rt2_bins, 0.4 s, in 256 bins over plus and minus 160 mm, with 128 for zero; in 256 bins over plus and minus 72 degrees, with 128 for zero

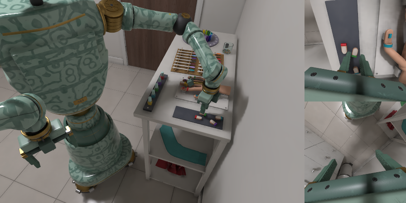R 380 -154 940, 0 0 -100, 0 100 0, 110. L 481 450 845, 0 1 -100, -30 95 1, 25. Base. Camera 800 -73 1486, -56 40 -72, 59 81 0

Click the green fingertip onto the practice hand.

0 128 128 128 128 128 128 0 128 127 117 128 128 128 200 128 128 128
